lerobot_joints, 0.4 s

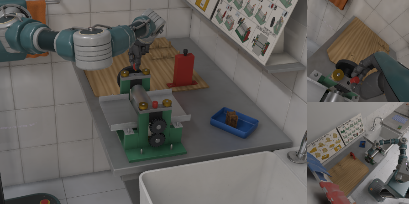R joints 110 62 -110 108 126 -59 -52, 466 -145 1054, 0 0 -100, 6 100 0, 8, tips 14 33 124, 24 56 126, 5 56 125, -10 43 56, -22 42 51. Torso joints 721. Base. Camera -18 -1477 1739, 33 79 -51, 93 -36 6
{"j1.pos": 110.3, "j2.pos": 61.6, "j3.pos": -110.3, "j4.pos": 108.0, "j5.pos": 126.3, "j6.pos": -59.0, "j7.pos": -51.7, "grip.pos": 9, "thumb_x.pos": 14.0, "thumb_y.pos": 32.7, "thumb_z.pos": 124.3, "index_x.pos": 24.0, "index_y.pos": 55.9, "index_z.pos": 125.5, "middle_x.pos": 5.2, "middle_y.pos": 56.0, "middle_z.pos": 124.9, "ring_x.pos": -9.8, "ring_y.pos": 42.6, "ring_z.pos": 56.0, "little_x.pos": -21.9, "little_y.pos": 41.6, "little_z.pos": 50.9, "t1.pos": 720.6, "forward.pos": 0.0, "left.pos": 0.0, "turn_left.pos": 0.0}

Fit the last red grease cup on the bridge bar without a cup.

{"j1.pos": 110.2, "j2.pos": 61.7, "j3.pos": -111.1, "j4.pos": 108.0, "j5.pos": 126.6, "j6.pos": -58.6, "j7.pos": -52.8, "grip.pos": 0, "thumb_x.pos": 17.0, "thumb_y.pos": 54.7, "thumb_z.pos": 116.9, "index_x.pos": 21.6, "index_y.pos": 44.7, "index_z.pos": 121.4, "middle_x.pos": 5.1, "middle_y.pos": 45.3, "middle_z.pos": 119.2, "ring_x.pos": -9.9, "ring_y.pos": 42.8, "ring_z.pos": 55.8, "little_x.pos": -21.2, "little_y.pos": 40.9, "little_z.pos": 51.7, "t1.pos": 720.2, "forward.pos": 0.1, "left.pos": 0.0, "turn_left.pos": 0.0}
